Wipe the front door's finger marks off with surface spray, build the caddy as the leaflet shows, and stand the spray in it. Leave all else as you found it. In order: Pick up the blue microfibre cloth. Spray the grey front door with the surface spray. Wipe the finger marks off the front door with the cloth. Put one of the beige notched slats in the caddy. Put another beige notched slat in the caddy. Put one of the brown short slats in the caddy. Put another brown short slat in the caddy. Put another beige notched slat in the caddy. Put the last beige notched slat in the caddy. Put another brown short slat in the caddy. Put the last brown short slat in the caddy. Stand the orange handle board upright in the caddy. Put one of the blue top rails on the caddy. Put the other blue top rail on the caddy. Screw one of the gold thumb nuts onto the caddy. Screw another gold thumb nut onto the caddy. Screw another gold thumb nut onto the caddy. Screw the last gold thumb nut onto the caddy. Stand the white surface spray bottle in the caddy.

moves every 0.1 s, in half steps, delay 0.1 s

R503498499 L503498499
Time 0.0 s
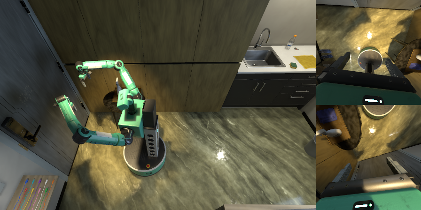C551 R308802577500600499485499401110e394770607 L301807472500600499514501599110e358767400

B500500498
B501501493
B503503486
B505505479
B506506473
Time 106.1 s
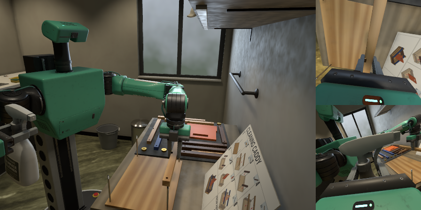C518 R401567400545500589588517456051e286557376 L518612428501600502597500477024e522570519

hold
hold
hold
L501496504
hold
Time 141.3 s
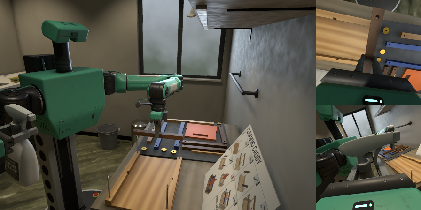C518 R401567400545500589588517456051e287556376 L502611472501600501523499597023e527566560

L502504501498502499500
L501506503
L501508504
L499508504
L501504504
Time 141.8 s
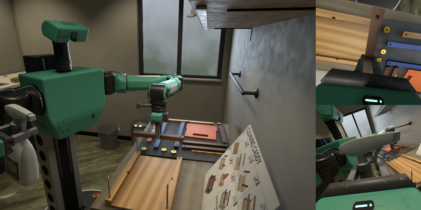C518 R401567400545500589588517456051e287556376 L503613472501600500524500597023e527567561

L501502504
L497500501
L496500499
L500500500
L505500504
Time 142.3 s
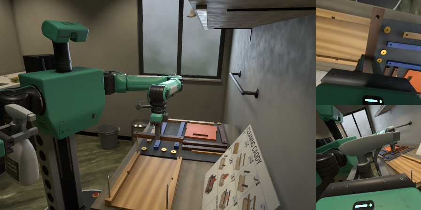C518 R401567400545500589588517456051e287556376 L503614471501600500524499597023e527567560

L501500504
L496500505
L497500501
L503500499
L502500501
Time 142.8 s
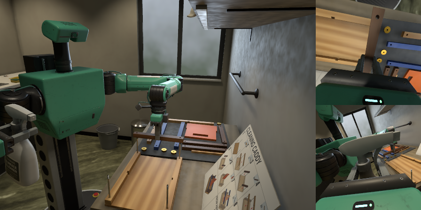C518 R401567400545500589588517456051e287556376 L503614471501600500524499597023e527568560

L499502504
hold
hold
hold
L499504504
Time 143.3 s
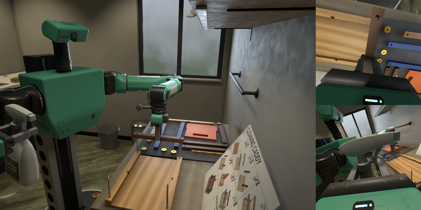C518 R401567400545500589588517456051e287556376 L503615471501600500524500597023e527568561

L499510504
L500510506
L500504506500498500500
L497500503
L494500498
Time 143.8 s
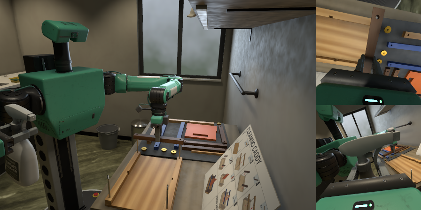C518 R401567400545500589588517456051e287556376 L503617472501600500524499597023e527569561

L499500497
L505500497
L506500502
L502500507
L498500508
